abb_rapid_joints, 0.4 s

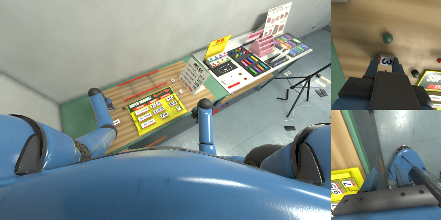R joints 0 -4 109 0 -106 -121, 410 -215 889, 0 0 -100, -86 -51 0, 47. L joints 32 22 68 0 -91 -6, 496 473 847, 0 0 -100, 44 -90 0, 39. Torso joints 762. Base. Camera 93 2 1667, 44 1 -90, 3 -100 0
T_ROB_R: MoveAbsJ [-0.1,-3.7,109.4,0.0,-105.5,-120.6], vmax, fine, tool0;
T_ROB_R: g_MoveTo 46.8;
T_ROB_L: MoveAbsJ [31.8,22.2,68.4,0.1,-90.7,-6.0], vmax, fine, tool0;
T_ROB_L: g_MoveTo 39.4;
Set_torso [762.0];
Set_base [0.0,0.0,0.0];

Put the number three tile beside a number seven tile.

T_ROB_L: MoveAbsJ [31.8,21.9,70.0,0.1,-92.0,-6.0], vmax, fine, tool0;
T_ROB_L: g_MoveTo 29.8;
Set_base [-0.1,0.1,0.0];
